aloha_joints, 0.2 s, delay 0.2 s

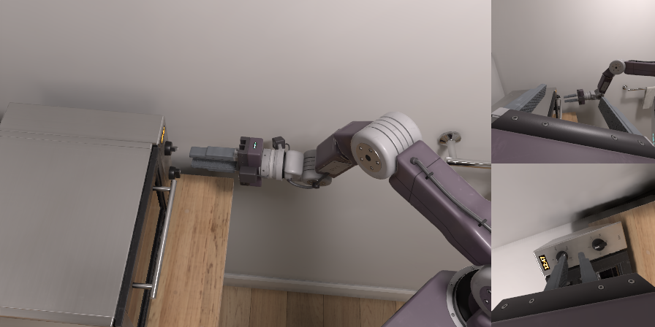R joints 2 77 82 133 70 -69, 663 -32 1037, 75 66 -9, -13 1 -99, 24. L joints 75 24 120 57 107 14, 308 297 1295, 63 -77 -7, -76 -59 -27, 110. Torso joints 784. Camera 132 320 1983, 40 -38 -84, -65 -76 3
[1.312, 0.420, 2.096, 1.001, 1.863, 0.237, 1.00, 0.043, 1.343, 1.429, 2.314, 1.223, -1.210, 0.22, 0.784]

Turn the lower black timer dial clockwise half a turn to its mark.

[1.312, 0.421, 2.096, 1.001, 1.863, 0.237, 1.00, 0.051, 1.486, 1.297, 2.305, 1.237, -2.123, 0.22, 0.784]
